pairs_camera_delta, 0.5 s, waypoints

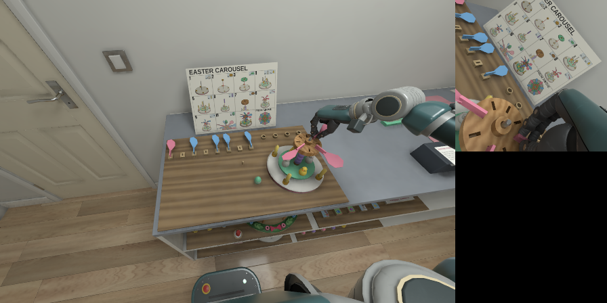R 313 -62 586, 1 56 83, -58 -67 46, 0, tips 15 39 125, 24 53 126, 6 54 126, -10 43 57, -22 42 52. Base. Camera 619, 0 -62 -79

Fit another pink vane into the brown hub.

position x=+5 y=+15 z=-12 rotation rx=+0.6 ry=+18.9 rz=+24.6 thumb thumb_x=+4 thumb_y=+10 thumb_z=-3 index index_x=-1 index_y=-5 index_z=-2 middle middle_x=+0 middle_y=-4 middle_z=-2 ring ring_x=+0 ring_y=+0 ring_z=+0 little little_x=+0 little_y=+0 little_z=+0 | base forward=+0 left=+0 turn_left=+0.0
